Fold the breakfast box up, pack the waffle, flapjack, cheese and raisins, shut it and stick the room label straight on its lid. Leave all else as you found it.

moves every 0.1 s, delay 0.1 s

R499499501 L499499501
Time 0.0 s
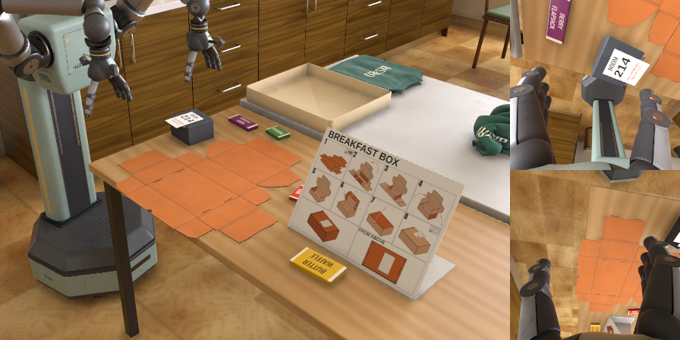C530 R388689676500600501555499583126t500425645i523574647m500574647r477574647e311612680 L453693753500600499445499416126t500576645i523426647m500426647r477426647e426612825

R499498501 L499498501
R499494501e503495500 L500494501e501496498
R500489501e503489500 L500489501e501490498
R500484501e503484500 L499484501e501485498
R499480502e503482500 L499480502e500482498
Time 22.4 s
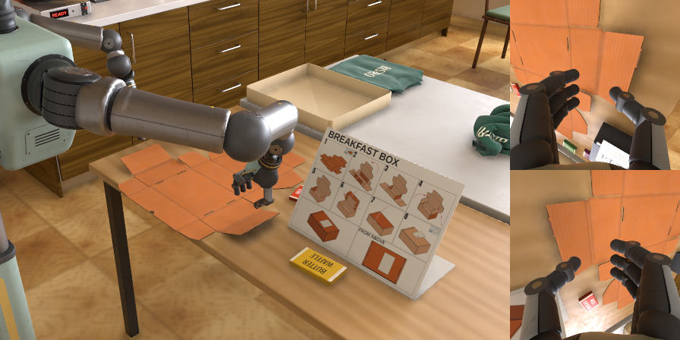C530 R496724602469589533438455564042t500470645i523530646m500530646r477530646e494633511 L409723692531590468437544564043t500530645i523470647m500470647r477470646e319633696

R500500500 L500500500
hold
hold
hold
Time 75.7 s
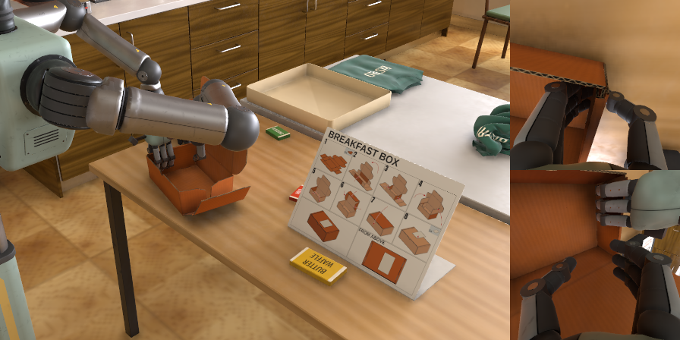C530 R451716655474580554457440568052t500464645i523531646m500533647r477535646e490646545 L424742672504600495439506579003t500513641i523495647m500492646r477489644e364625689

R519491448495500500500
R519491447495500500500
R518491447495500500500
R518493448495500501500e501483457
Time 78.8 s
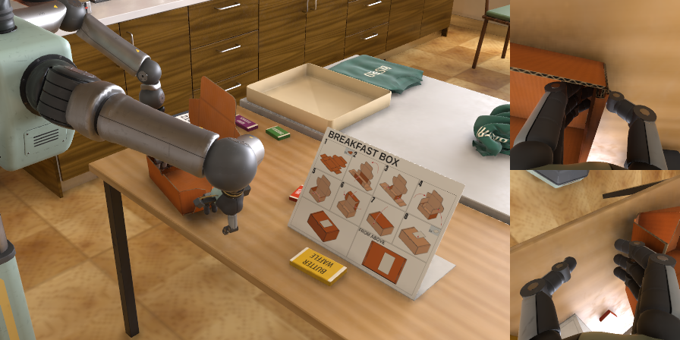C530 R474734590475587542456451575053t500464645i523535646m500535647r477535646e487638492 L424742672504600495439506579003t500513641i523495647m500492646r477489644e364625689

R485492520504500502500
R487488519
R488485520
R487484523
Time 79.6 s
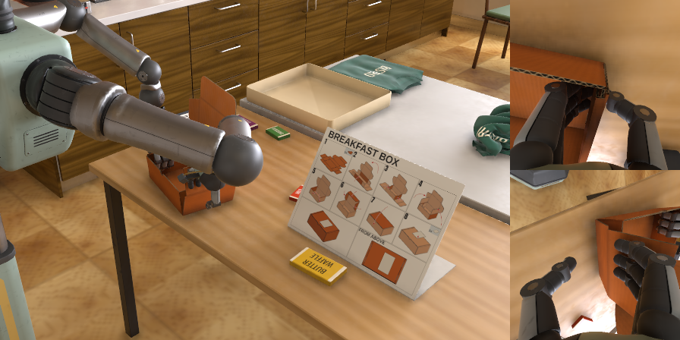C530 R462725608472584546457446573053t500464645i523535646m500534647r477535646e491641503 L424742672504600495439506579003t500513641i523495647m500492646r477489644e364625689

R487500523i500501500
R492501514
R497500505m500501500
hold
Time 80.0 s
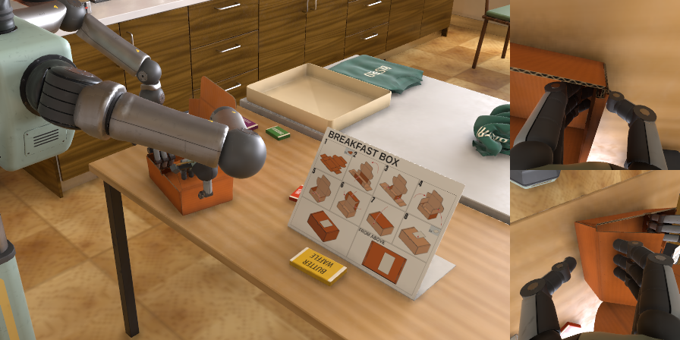C530 R457724617472584547458446572053t500464645i523533647m500534647r477535646e492643512 L424742672504600495439506579003t500513641i523495647m500492646r477489644e364625689

Ri500503500
R499501502t500502500i500499500m500499500r500498500
R494505510499500499500t500505500i500495500m500495500r500495500
R489509518497500499500
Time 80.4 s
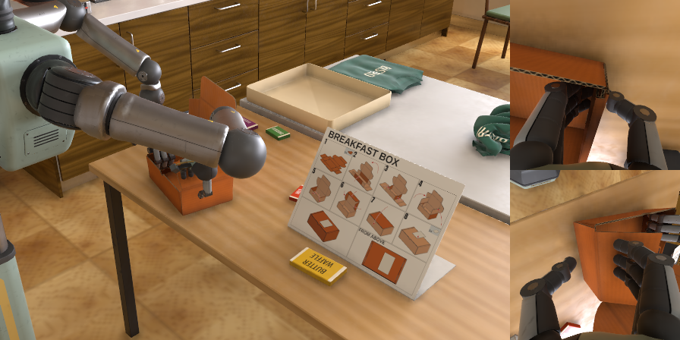C530 R457724617472584547457446572051t500464645i523533646m500533646r477534646e492643514 L424742672504600495439506579003t500513641i523495647m500492646r477489644e364625689

R489511519496500498500t500505500i500496500m500495500r500495500
R491512515495500497500t500505500i500496501m500495500r500495500
R494512509492500495500t500505500r500495500
R498511504488500493500t500501500i500501501m500495500r500495500
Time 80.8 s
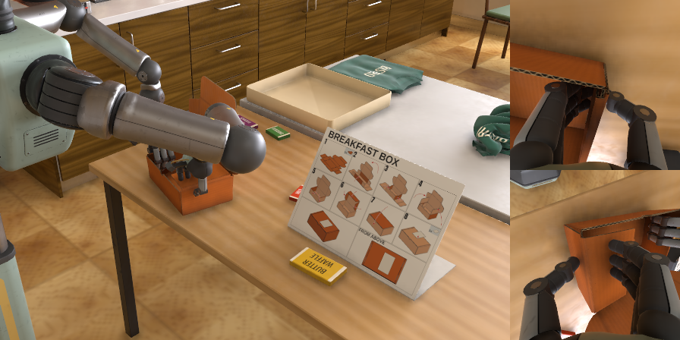C530 R453728624474587543456450575041t500469645i523527646m500528646r477529647e492646523 L424742672504600495439506579003t500513641i523495647m500492646r477489644e364625689

R498512503485500491500m500496500r500495500
R499514503484500490500t500499500m500501500r500495500
R500515502485500491500t500506499i500496499m500499500r500499500
R500516500485500491500t500507499r500501500
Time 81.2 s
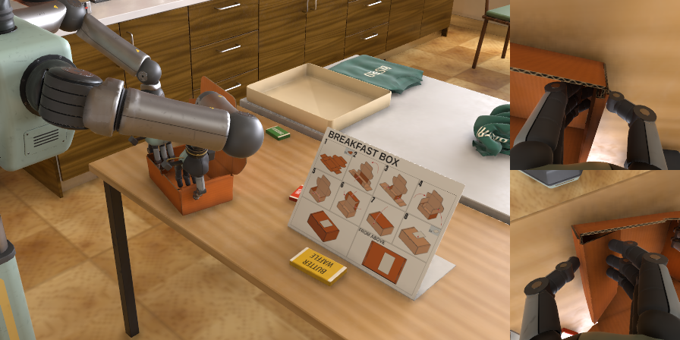C530 R452733624485596524451471582037t500469645i523527647m500524646r477523646e491646540 L424742672504600495439506579003t500513641i523495647m500492646r477489644e364625689

R500515499487500492500m500498500r500501500e489493543
R500514499489500493500t500505499i500497500m500497500r500498500e490489537
R502511499t500505499i500497500m500496499r500496499e493495521
R501508498t500505499i500496499m500496499e498500505
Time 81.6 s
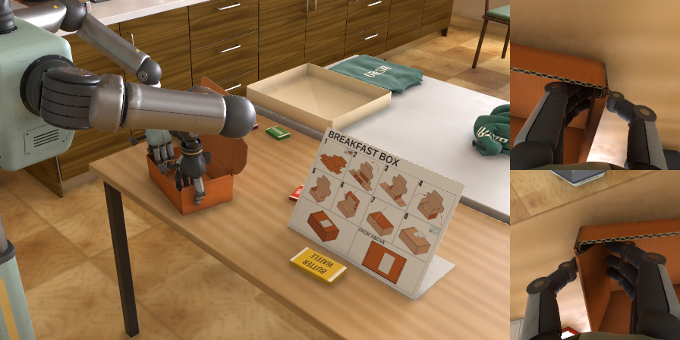C530 R453739624496600506449493586031t500474644i523523646m500523646r477524646e487643558 L424742672504600495439506579003t500513641i523495647m500492646r477489644e364625689

R502504496502500501500t500506499i500495499m500495499r500496499
R502502495504500503500t500506499r500496500
R502501495507500505500t500506498i500495499m500495499
R502499496509500505500t500506499i500493499m500493499r500494499
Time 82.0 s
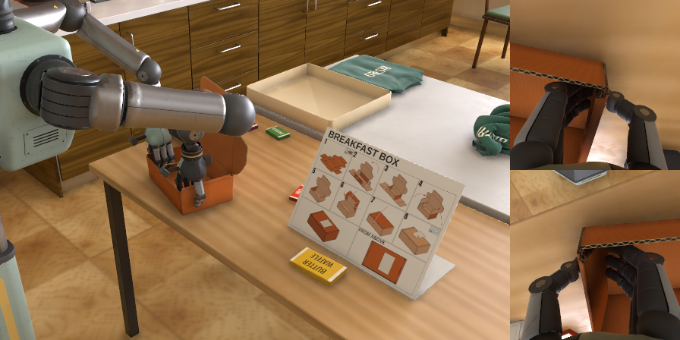C530 R453741623494599509449490586024t500479644i523521646m500521646r477521646e488644553 L424742672504600495439506579003t500513641i523495647m500492646r477489644e364625689

R501499497506500503500t500506498i500492498m500492498r500493498
Rt500506499i500491498m500491498r500492498
Rt500507498i500491497m500490497r500491497
Rt500508498i500491498
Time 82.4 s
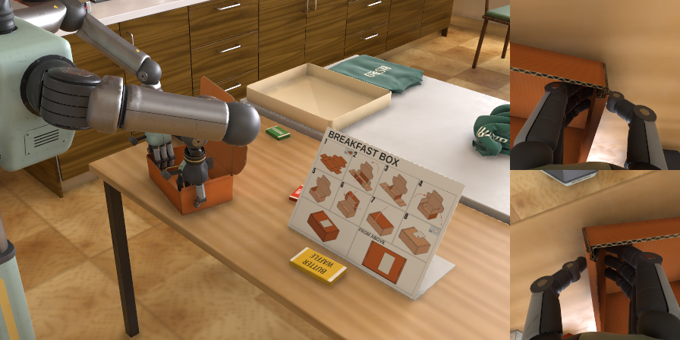C530 R453741623491598516450482585021t500481643i523520646m500520646r477520646e489644548 L424742672504600495439506579003t500513641i523495647m500492646r477489644e364625689

Rt500510497i500491497m500491497
R501499499503500503500i500491497m500491497r500492498 Lt500490496i500510496m500508497r500503499
R501499497513500509500t500511497i500490497m500490497r500491498 L498509500t500498499i500502499m500502499r500501499
R501499496519500511500t500512496m500490497 Lt500501500i500499500m500499500r500499500
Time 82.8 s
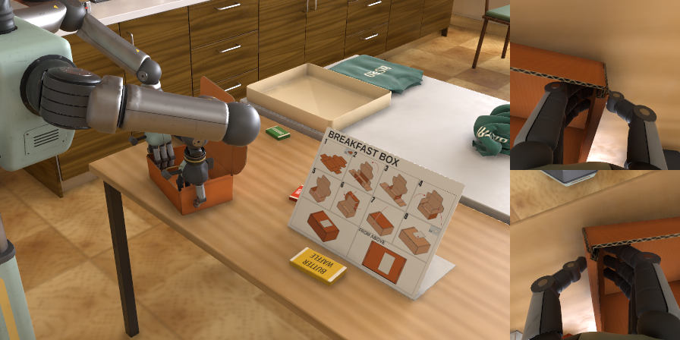C530 R453741623488597519451477584019t500481643i523518646m500517646r477517646e491646540 L424742672504600495439507579004t500514641i523495647m500492646r477488644e364625689

R501498497513500507500t500513496i500490497m500490497r500491497 L499508499
Rt500512496i500489496m500488496r500489496 Lt500501500m500499500r500499500
R498497501502500501500t500512496i500488496r500488496 Li500499500r500499500
Lt500503500i500496500m500496500r500496500
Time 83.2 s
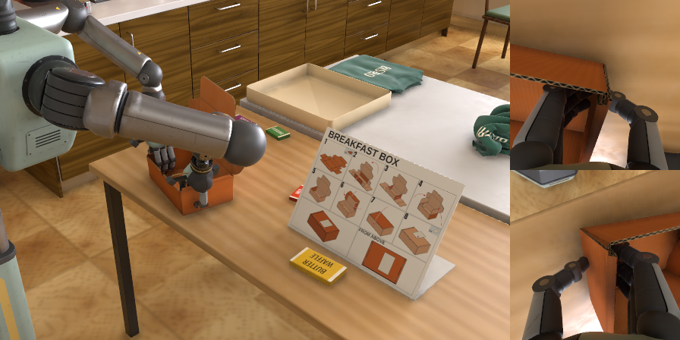C530 R454741622480592533453461580015t500484642i523516646m500516646r477516646e492647531 L424744672503600495439506579008t500516642i523493647m500490646r477487644e364626689

Rt500513495i500488495m500488495 Lt500510502i500490499m500490500r500491501
L499495499t500515503i500487499m500487500r500490502e503495499
Rt500514495i500488495m500488495r500489495 L499479499t500512503i500487500r500493502
R499500500500500500500 L500462500t500505501i500490500
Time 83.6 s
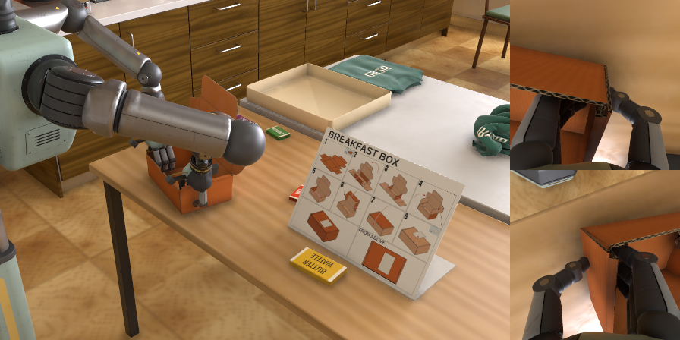C530 R454740622479592534454461579012t500485642i523515646m500515646r477515646e492647531 L424742672504600495439506579028t500526644i523483646m500480646r477478645e363623689

R499502500498500498500t500515495i500488496m500488495r500488495 L499450501t500500501
R499502501495500496500 L505449498498501498500i500498500
R499503501494500496500 L521461489491505491500t500498500e491484502
R499503501494500496500 L537477480485507486500t500498500
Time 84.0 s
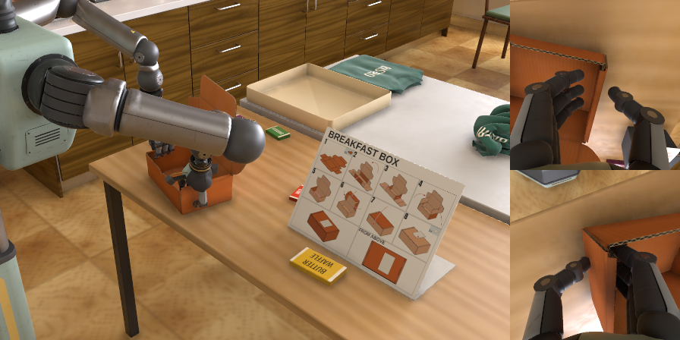C530 R454741622482594530453465581010t500486642i523514646m500514646r477514646e491647535 L425724672505600494440508579034t500528645i523476647m500476646r477477646e359614691

R499503500494500496500 L545486476483507483500t500498500
R499504500493500496500t500513495i500488495m500488496r500489496 L547493472483507484500
R499505501493500496500 L545501468485505487500
R499506501494500497500 L544506464487502490500e523524490
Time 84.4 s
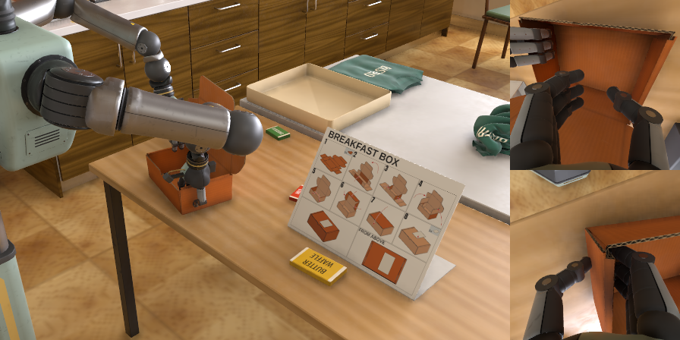C530 R454742622487597521451476584005t500488642i523511645m500511645r477511645e490646543 L443717662525592470453538580032t500526645i523476647m500476646r477477646e358617692

L542510462488501492500e526523486
L539511464490501494500e527525484
L531509471492501495500e523524486
Rt500516493i500493498m500493498r500493498 L521506479494500496500e515518490
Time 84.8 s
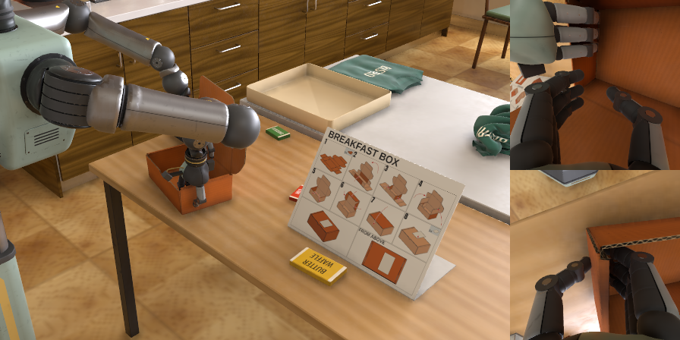C530 R454742622490598516450481585004t500488642i523509644m500509644r477509644e489646547 L464721644534581453462558572032t500526645i523476647m500476646r477477646e371630685

L510502490e507508494
R499505500 L502500497499500499500
hold
hold
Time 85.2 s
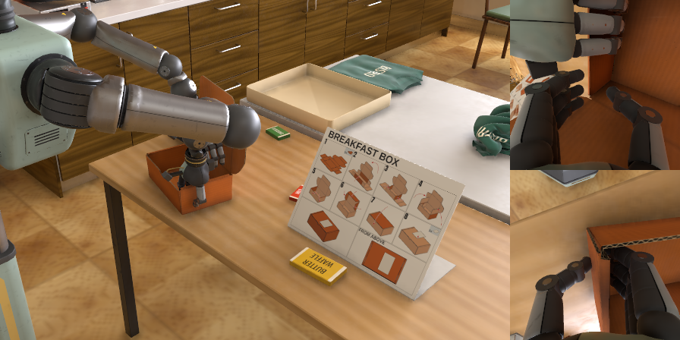C530 R454742622490598516450481585004t500488642i523510645m500510645r477510645e489645547 L468721640537578449464562570032t500526645i523476647m500476646r477477646e372631684

hold
hold
L498500501
L498500502
hold
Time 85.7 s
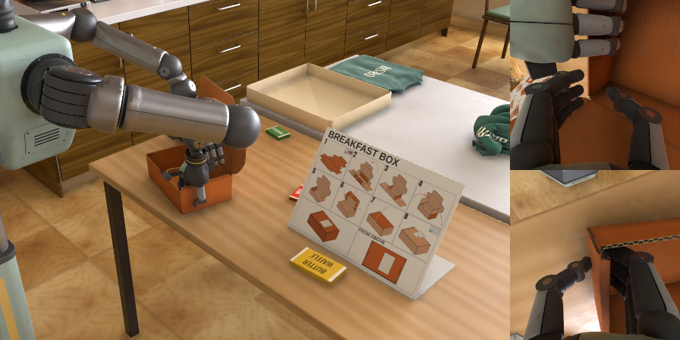C530 R454742622490598516450481585004t500488642i523510645m500510645r477510645e489645547 L468722641537578449464562570032t500526645i523476647m500476646r477477646e372632684

hold
hold
L502508493
R499504500 L505516488
L503519491
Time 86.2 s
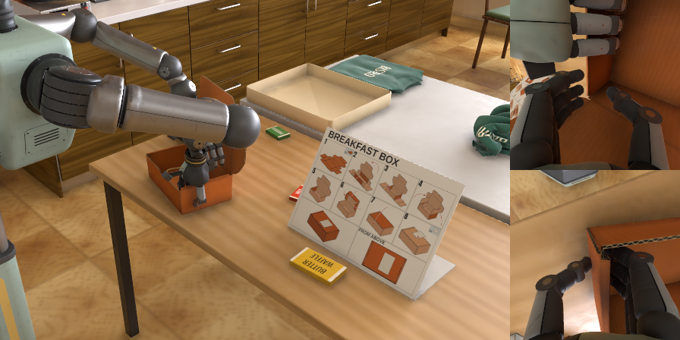C530 R454742622490598516450481585004t500488642i523510645m500510645r477510645e489645547 L468724639536578449464562569032t500526645i523476647m500476646r477477646e374634682

R499505500499500499500 L501517498
R498507501495500497500 L498515502
R498509502491500495500 L496515503m500500501
R498509502493500496500 L496518504
